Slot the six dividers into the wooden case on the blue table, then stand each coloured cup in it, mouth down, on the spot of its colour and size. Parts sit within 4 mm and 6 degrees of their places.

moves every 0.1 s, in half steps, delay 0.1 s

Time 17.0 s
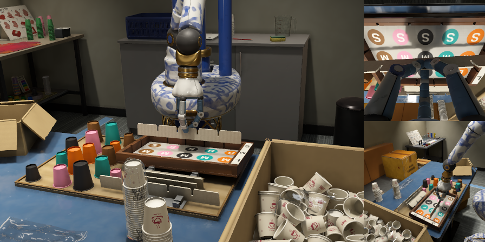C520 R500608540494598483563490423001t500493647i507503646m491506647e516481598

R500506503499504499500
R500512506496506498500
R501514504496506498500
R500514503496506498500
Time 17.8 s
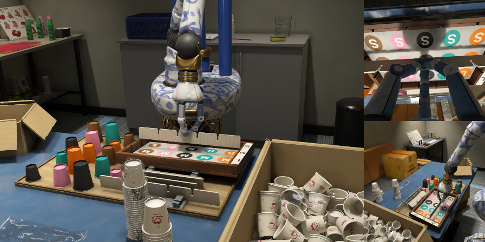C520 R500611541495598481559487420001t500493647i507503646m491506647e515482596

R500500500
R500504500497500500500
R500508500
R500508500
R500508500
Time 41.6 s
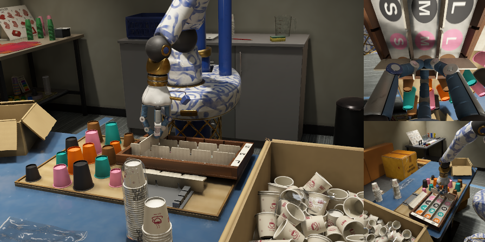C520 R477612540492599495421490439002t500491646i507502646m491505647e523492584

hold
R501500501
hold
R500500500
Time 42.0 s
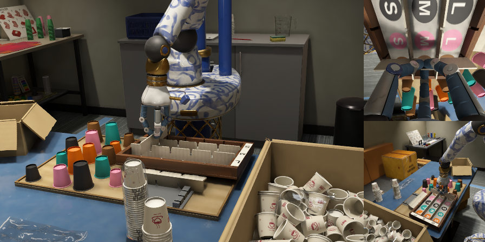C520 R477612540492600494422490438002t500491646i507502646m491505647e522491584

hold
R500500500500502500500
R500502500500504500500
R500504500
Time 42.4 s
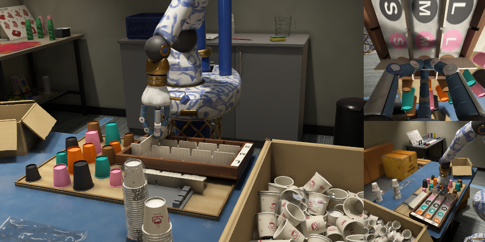C520 R477612540492600494422490438002t500491646i507502646m491505647e522492584

R500508500
R500510500
R500512500
R499510499
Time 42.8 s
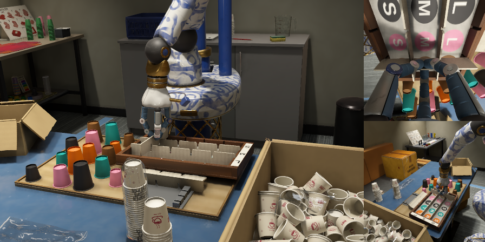C520 R477613540492600494421490439002t500491646i507502646m491505647e522492583

R499510499t500504498i493499496
R501510499
R501512499
R499512499
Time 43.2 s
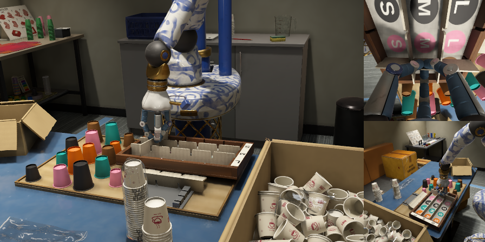C520 R477616540492600494421490439002t500491646i507502645m491505647e522493582

R499510499
R499510499t500505498i493499497m510495495
R500510500
hold
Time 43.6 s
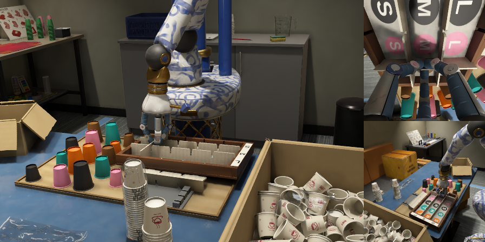C520 R477618540492600494421490439002t500491645i507503646m491505647e521495580

R500502500
hold
hold
Rt500502499i496500498m505497497
Rt500500499i499500500m501500500
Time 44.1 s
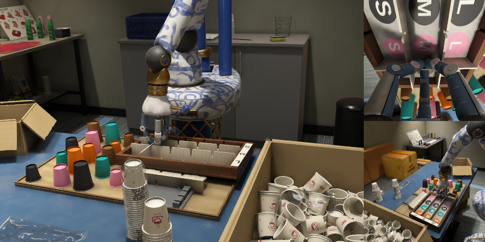C520 R477619540492600494421490439003t500491646i507503646m491506647e521495579

Rt500499500i501501500m499500500
Rt500498500i502501500m499501500
Rt500498500m498501499
Rt500497500i502502500
Rm498501500
hold
Rt500501500
Rt500501500
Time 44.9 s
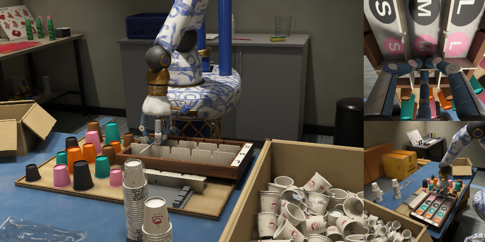C520 R477619540492600494421490439009t500488645i510505646m488508647e521495579

Rt500500501i502501500
Rt500499501
Rt500498501i502502501
R500494500
R500484500
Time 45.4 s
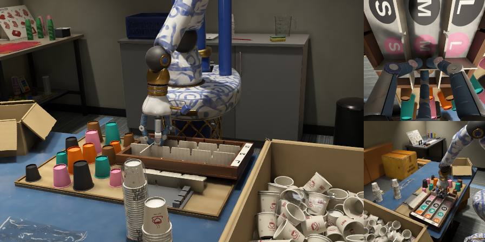C520 R477619540492600494421490439011t500487646i512506646m488508647e521495579

R504470493t500499500
R513458479501498499500
R527460456504490499500m500499500
R538474429507482496500
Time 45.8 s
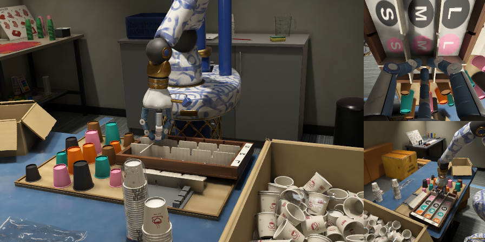C520 R479612537493600494422491438013t500486647i512507647m488508647e522493582

R544490412510478493500
R547500407509476492500e510550452
R548506405509474492500
R548508405509472492500
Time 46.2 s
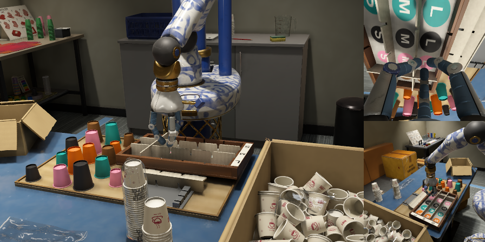C520 R488610519497600501433499426012t500486647i512507647m488507647e526500576

R548510405510472490500
R547510407509474492500
R548510405507474490500
R548510405507474490500
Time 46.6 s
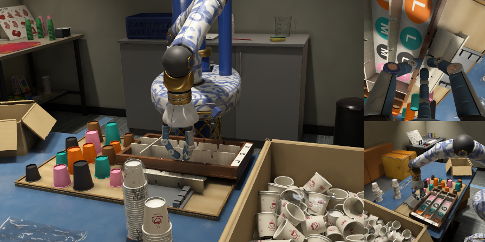C520 R498611499501600509449508414012t500486647i512507647m488507647e524514565

R542512411507476490500
R538516423504482493500
R529518443503490494500
R518518464
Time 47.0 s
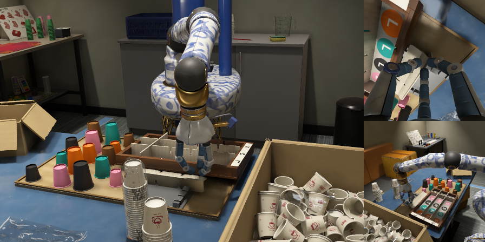C520 R507614482504599515463515408012t500486647i512507647m488507647e515535553

R508514482
R503506492497500497500
hold
hold
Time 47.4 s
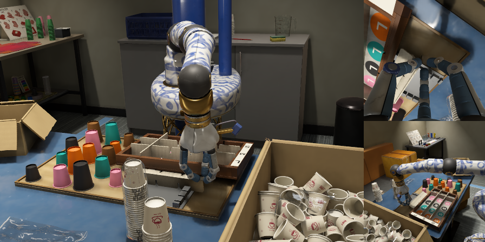C520 R509616478505599515464516408012t500486647i512507647m488507647e509546550

R500500500
hold
hold
R499506501t500498500i502501500m498501500
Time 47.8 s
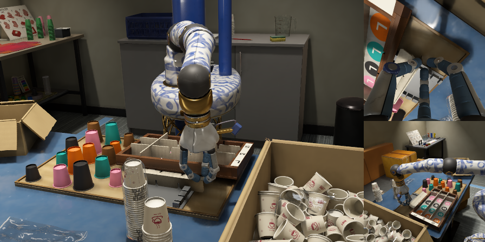C520 R509616478506599514464516408012t500486647i512507647m488507647e509546550

R500512503
R501514501
R501514501m499501500
R500516500
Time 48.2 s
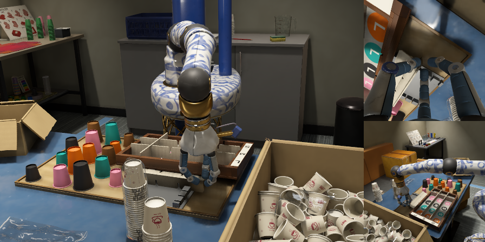C520 R509619479506599514464516408016t500484647i514508647m486508647e509546550

R500514500
R499508501
R494502503
R490500504
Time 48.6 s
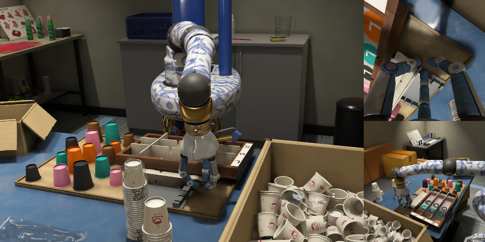C520 R509621479506599514464516408017t500484647i514508647m486508647e510547550

R486500505
R484500507
R483498508
R481498506
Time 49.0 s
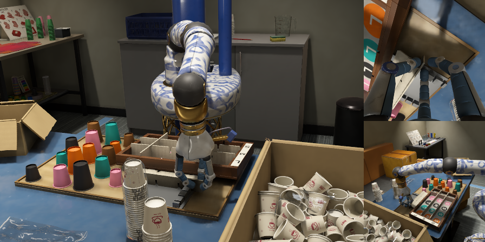C520 R506621480506599514464516408017t500484647i514508647m486508647e510544550

R484500507
R489500505
R493498504
R498498504
